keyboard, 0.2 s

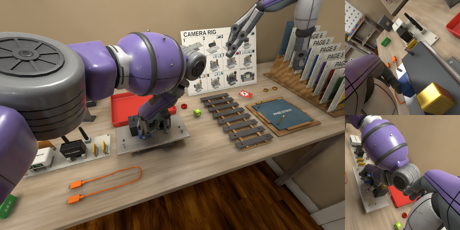R 171 106 278, 0 100 0, -85 0 53, 96, tips 15 -12 123, 21 106 124, 4 106 125, -13 107 122. L -53 343 289, 7 97 -22, 95 1 32, 30, tips 15 -16 124, 14 -79 125, 7 -44 74, -10 -40 66. Base. Head -18 43. Camera 436, 0 68 73, 100 0 0

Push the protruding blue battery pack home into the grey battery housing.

L> a2 w7 x1
